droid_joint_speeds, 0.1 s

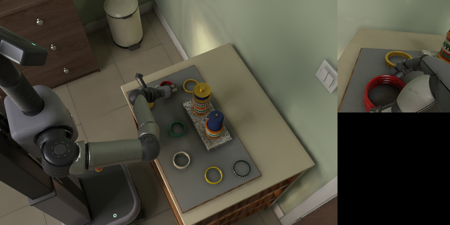R joints 69 13 72 91 6 64 -28, 526 141 840, 34 58 -74, 90 -43 7, 63, tips 13 2 105, 20 77 106, 6 79 105, -8 34 54. Torso joints 803. Base. Camera 272 -633 2117, 15 45 -88, 92 -39 -5

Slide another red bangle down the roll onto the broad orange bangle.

[0.04, 0.05, 0.01, 0.10, 0.03, 0.04, -0.02, 0.40, 0.000, 0.000, 0.000, 0.000, 0.000, 0.000, 0.000, 0.000, 0.000, 0.000, 0.000, 0.000, 0.000, 0.000, 0.000, 0.00]
